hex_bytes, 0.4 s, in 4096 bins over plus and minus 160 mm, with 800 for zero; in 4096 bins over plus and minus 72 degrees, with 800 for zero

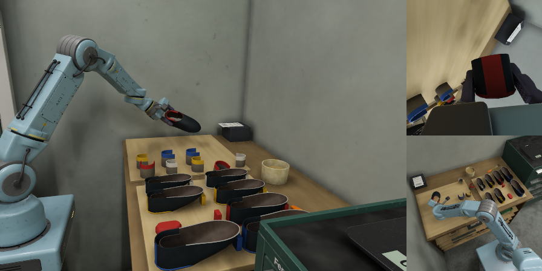R -137 293 1199, 73 64 24, 29 -61 74, 54. Camera 416, 1 28 96, 100 -3 0

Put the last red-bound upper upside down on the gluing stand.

6B575B6657FF7E6C32487
